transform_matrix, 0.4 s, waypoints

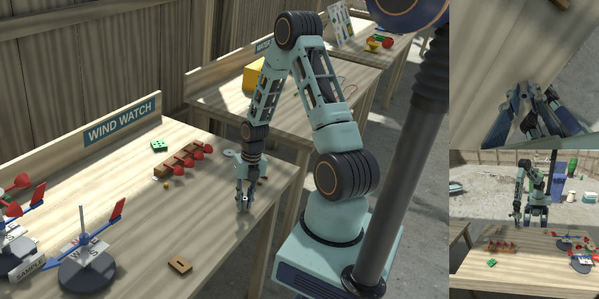R 354 -228 36, 0 0 -100, -68 -73 0, 19. Base. Camera -87 819 919, 39 -76 -52, -86 -50 9
matrix: 0.733 -0.681 0.004 0.354 -0.681 -0.733 -0.003 -0.228 0.005 0.000 -1.000 0.036; gripper: 0.019
base: 0.000 0.000 0.000

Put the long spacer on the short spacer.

matrix: 0.733 -0.681 0.006 0.393 -0.681 -0.733 -0.004 -0.146 0.007 -0.001 -1.000 0.141; gripper: 0.009
